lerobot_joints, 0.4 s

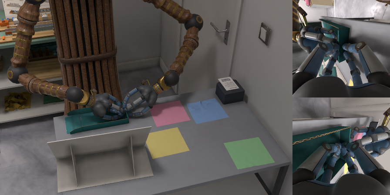R joints 75 27 -111 111 66 -65 -9, 478 84 24, -1 80 -60, 70 44 57, 0, tips 0 -10 180, 9 0 178, -1 8 178, -10 -1 179. L joints 83 57 -122 110 106 -46 -33, 481 120 36, 2 -85 -52, -71 35 -61, 20, tips 0 20 179, 20 -2 179, 2 -20 179, -24 -1 181. Torso joints 350. Base. Camera 1927 -186 1296, -75 21 -62, 28 96 -1
{"right_j1.pos": 74.6, "right_j2.pos": 26.7, "right_j3.pos": -110.9, "right_j4.pos": 110.9, "right_j5.pos": 66.2, "right_j6.pos": -64.6, "right_j7.pos": -9.1, "right_grip.pos": 0, "right_thumb_x.pos": 0.0, "right_thumb_y.pos": -9.6, "right_thumb_z.pos": 179.5, "right_index_x.pos": 9.0, "right_index_y.pos": -0.4, "right_index_z.pos": 178.0, "right_middle_x.pos": -1.3, "right_middle_y.pos": 7.6, "right_middle_z.pos": 177.5, "right_ring_x.pos": -10.4, "right_ring_y.pos": -1.4, "right_ring_z.pos": 179.4, "left_j1.pos": 83.2, "left_j2.pos": 57.4, "left_j3.pos": -121.8, "left_j4.pos": 110.1, "left_j5.pos": 106.2, "left_j6.pos": -46.4, "left_j7.pos": -33.3, "left_grip.pos": 10, "left_thumb_x.pos": 0.0, "left_thumb_y.pos": 19.7, "left_thumb_z.pos": 178.8, "left_index_x.pos": 19.5, "left_index_y.pos": -1.9, "left_index_z.pos": 178.9, "left_middle_x.pos": 1.6, "left_middle_y.pos": -20.0, "left_middle_z.pos": 179.2, "left_ring_x.pos": -24.2, "left_ring_y.pos": -0.7, "left_ring_z.pos": 181.4, "t1.pos": 349.9, "forward.pos": 0.0, "left.pos": 0.0, "turn_left.pos": 0.0}

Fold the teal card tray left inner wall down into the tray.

{"right_j1.pos": 75.6, "right_j2.pos": 27.4, "right_j3.pos": -111.8, "right_j4.pos": 110.4, "right_j5.pos": 67.2, "right_j6.pos": -64.2, "right_j7.pos": -10.2, "right_grip.pos": 0, "right_thumb_x.pos": 0.0, "right_thumb_y.pos": 19.4, "right_thumb_z.pos": 158.9, "right_index_x.pos": -28.8, "right_index_y.pos": 0.2, "right_index_z.pos": 149.1, "right_middle_x.pos": 0.7, "right_middle_y.pos": -29.0, "right_middle_z.pos": 148.2, "right_ring_x.pos": 30.2, "right_ring_y.pos": 0.0, "right_ring_z.pos": 147.8, "left_j1.pos": 82.3, "left_j2.pos": 58.6, "left_j3.pos": -122.5, "left_j4.pos": 110.6, "left_j5.pos": 105.5, "left_j6.pos": -45.2, "left_j7.pos": -32.0, "left_grip.pos": 3, "left_thumb_x.pos": 0.0, "left_thumb_y.pos": 20.2, "left_thumb_z.pos": 179.0, "left_index_x.pos": 14.5, "left_index_y.pos": 11.0, "left_index_z.pos": 176.9, "left_middle_x.pos": -8.8, "left_middle_y.pos": -12.0, "left_middle_z.pos": 176.2, "left_ring_x.pos": -20.7, "left_ring_y.pos": 0.3, "left_ring_z.pos": 179.8, "t1.pos": 348.4, "forward.pos": 0.0, "left.pos": 0.0, "turn_left.pos": 0.0}
